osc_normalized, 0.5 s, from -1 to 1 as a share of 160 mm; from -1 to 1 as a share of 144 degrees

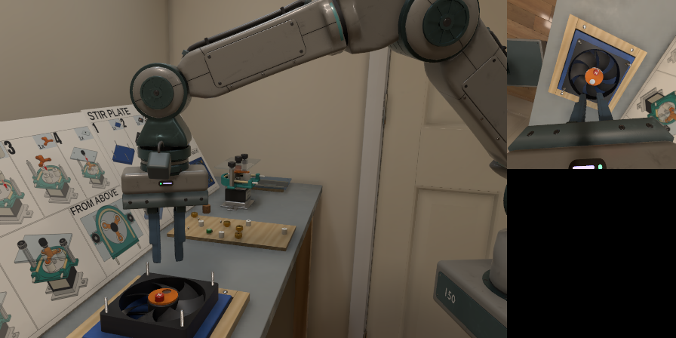R 672 34 96, 0 0 -100, 99 13 0, 19. Base. Camera 609 585 341, -10 -97 -22, -100 10 2

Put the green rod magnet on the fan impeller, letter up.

[-0.132, -0.704, 0.007, 0.001, -0.001, -0.105, 0.60, 0.000, 0.000, 0.000]
